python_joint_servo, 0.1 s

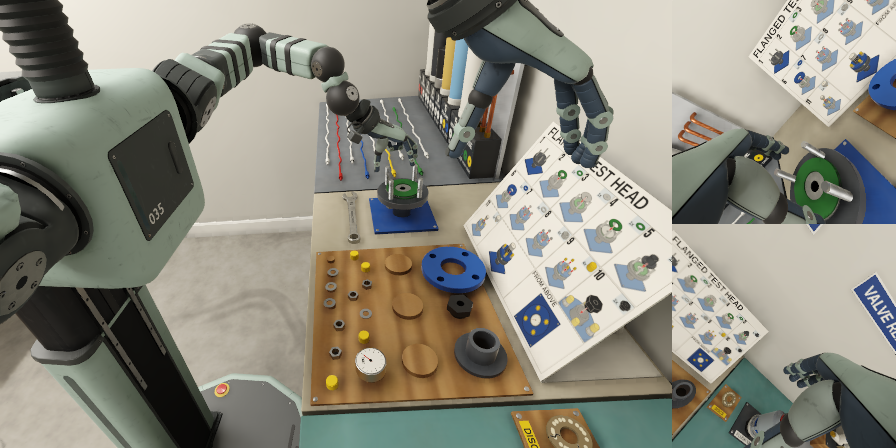R joints 153 14 52 88 59 -26 -17, 538 -95 428, 0 0 -100, 100 0 0, 81, tips 13 -10 103, 18 89 104, 3 90 105, -11 90 102. L joints 149 84 27 125 55 31 -46, 454 396 159, 10 5 -99, -96 -25 -11, 74, tips 13 5 104, 19 -80 107, 5 -83 105, -8 -34 55. Torso joints 737. Base. Camera 425 -406 573, -12 80 -59, 99 11 -6
right.servo_j([2.662, 0.242, 0.908, 1.544, 1.032, -0.445, -0.293])
right.gripper.move(0.081)
right.move_thumb(0.013, -0.010, 0.103)
right.move_index(0.018, 0.089, 0.104)
right.move_middle(0.003, 0.090, 0.105)
right.move_ring(-0.011, 0.090, 0.102)
left.servo_j([2.609, 1.458, 0.471, 2.173, 0.960, 0.549, -0.800])
left.gripper.move(0.074)
left.move_thumb(0.013, 0.005, 0.104)
left.move_index(0.019, -0.080, 0.107)
left.move_middle(0.005, -0.083, 0.105)
left.move_ring(-0.008, -0.034, 0.055)
torso.move(0.737)
base.move(0.000, 0.000, 0.000)

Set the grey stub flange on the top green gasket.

right.servo_j([2.661, 0.242, 0.907, 1.543, 1.032, -0.445, -0.294])
left.servo_j([2.457, 1.158, 0.495, 2.193, 0.861, 0.539, -0.540])
left.gripper.move(0.067)
left.move_thumb(0.013, 0.000, 0.104)
left.move_index(0.020, -0.079, 0.105)
left.move_middle(0.005, -0.079, 0.105)
